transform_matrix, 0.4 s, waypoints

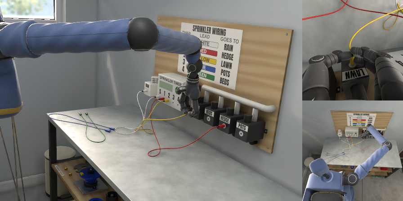R 902 -414 1066, 13 19 -97, 13 97 21, 0, tips 0 -14 159, 15 3 160, -15 13 161. Base. Camera -159 -1661 1583, 53 80 -27, 84 -54 6
matrix: -0.984 0.125 0.129 0.902 0.149 0.971 0.189 -0.414 -0.102 0.205 -0.973 1.066; gripper: 0.000; thumb: 0.000 -0.014 0.159; index: 0.015 0.003 0.160; middle: -0.015 0.013 0.161
base: 0.000 0.000 0.000

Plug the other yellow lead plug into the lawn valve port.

matrix: -0.983 0.125 0.131 0.912 0.149 0.971 0.189 -0.413 -0.104 0.205 -0.973 1.066; thumb: 0.000 0.003 0.148; index: 0.015 -0.010 0.152; middle: -0.015 -0.004 0.152
base: 0.000 0.000 0.001
